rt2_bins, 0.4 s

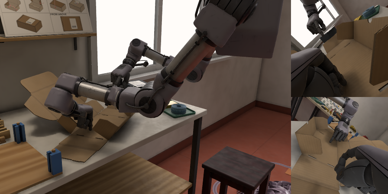R 518 -248 85, 5 19 -98, 27 94 20, 0, tips 33 78 94, 26 110 121, 5 40 64, -11 37 58, -27 37 54. L 534 52 14, 0 -27 -96, 4 96 -27, 0, tips 21 -44 80, 21 -53 126, 5 -43 75, -11 -40 66, -27 -37 60. Base. Camera 34 938 472, 27 -91 -31, -96 -29 3

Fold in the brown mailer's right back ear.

0 150 117 118 128 128 123 255 128 128 128 128 128 128 128 128 128 128 128 128 128 128 128 128 128 128 128 128 128 255 128 128 128 127 130 128 128 128 128 128 128 128 128 128 128 128 128 128
